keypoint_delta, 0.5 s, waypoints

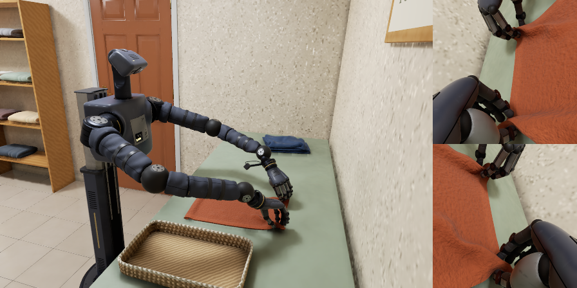R 243 662 976, 33 94 -10, 77 -20 61, 13, tips 15 34 124, 21 61 126, 4 65 126, -13 65 123, -31 65 111. L 304 660 1176, 33 94 -10, -20 17 96, 12, tips 15 -34 124, 21 -60 126, 4 -61 125, -14 -64 124, -30 -65 111. Base. Camera 691, 1 33 95, 100 -2 0

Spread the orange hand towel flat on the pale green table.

R496498497473507478526493520t500481500i500517499m500514499r500514499l503515498 L499498506492507533507495465t500518501i500481499m500483500r501486498l503485498
